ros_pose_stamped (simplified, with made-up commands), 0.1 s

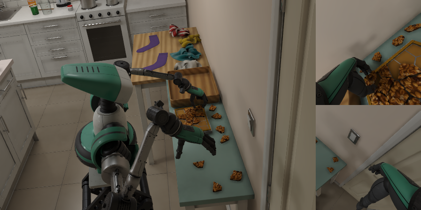R 317 -395 421, 3 -1 -100, 100 0 3, 96, tips 15 -12 123, 21 106 124, 4 106 125, -13 107 122, -28 104 102. L 535 405 56, 3 -1 -100, -98 19 -3, 36, tips 15 -20 125, 23 -71 125, 6 -70 125, -10 -41 62, -21 -40 56. Base. Camera 131 -1295 1229, 8 83 -54, 98 -17 -12
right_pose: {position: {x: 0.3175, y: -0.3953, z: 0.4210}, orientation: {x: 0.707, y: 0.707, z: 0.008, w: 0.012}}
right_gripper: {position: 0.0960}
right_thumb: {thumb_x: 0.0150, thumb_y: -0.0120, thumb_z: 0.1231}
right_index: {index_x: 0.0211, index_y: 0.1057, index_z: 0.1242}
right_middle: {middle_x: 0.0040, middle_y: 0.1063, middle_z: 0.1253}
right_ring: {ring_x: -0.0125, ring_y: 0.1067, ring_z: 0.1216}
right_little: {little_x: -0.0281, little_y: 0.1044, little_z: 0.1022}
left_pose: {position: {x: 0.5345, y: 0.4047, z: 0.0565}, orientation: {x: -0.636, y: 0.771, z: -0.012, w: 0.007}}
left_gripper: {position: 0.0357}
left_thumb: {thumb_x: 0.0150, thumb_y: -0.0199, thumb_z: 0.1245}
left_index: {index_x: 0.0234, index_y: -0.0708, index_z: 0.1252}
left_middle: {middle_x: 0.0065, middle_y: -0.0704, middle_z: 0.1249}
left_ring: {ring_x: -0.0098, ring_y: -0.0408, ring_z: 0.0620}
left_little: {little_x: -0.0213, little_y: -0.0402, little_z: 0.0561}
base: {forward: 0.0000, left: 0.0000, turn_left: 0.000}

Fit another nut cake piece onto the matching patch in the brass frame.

right_pose: {position: {x: 0.3175, y: -0.3954, z: 0.4210}, orientation: {x: 0.707, y: 0.707, z: 0.008, w: 0.012}}
left_pose: {position: {x: 0.5333, y: 0.4031, z: 0.0537}, orientation: {x: -0.636, y: 0.771, z: -0.012, w: 0.007}}
left_gripper: {position: 0.0211}
left_thumb: {thumb_x: 0.0154, thumb_y: -0.0230, thumb_z: 0.1240}
left_index: {index_x: 0.0234, index_y: -0.0686, index_z: 0.1251}
left_middle: {middle_x: 0.0065, middle_y: -0.0699, middle_z: 0.1246}
left_ring: {ring_x: -0.0099, ring_y: -0.0409, ring_z: 0.0622}
left_little: {little_x: -0.0210, little_y: -0.0403, little_z: 0.0561}
base: {forward: 0.0001, left: -0.0001, turn_left: 0.000}
